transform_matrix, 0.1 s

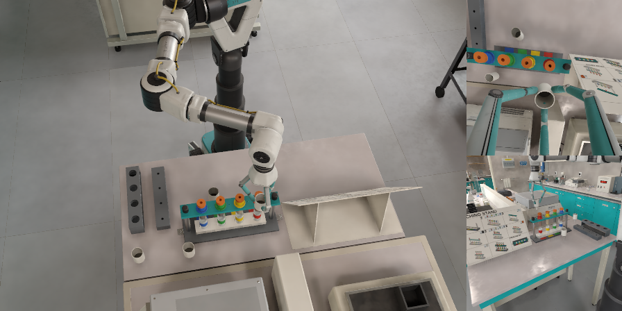R 680 -220 272, 2 0 -100, 64 77 2, 34, tips 0 -22 199, 20 12 199, -22 13 199. Base. Camera 1296 -630 1624, -50 25 -83, 44 90 1
matrix: -0.766 0.642 0.025 0.680 0.642 0.767 0.002 -0.220 -0.018 0.018 -1.000 0.272; gripper: 0.034; thumb: 0.000 -0.022 0.199; index: 0.020 0.012 0.199; middle: -0.022 0.013 0.199
base: 0.000 0.000 0.000

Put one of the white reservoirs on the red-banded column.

matrix: -0.766 0.642 0.034 0.632 0.643 0.766 0.008 -0.198 -0.021 0.028 -0.999 0.288; gripper: 0.019; thumb: 0.000 -0.012 0.196; index: 0.003 0.004 0.194; middle: -0.005 0.005 0.194
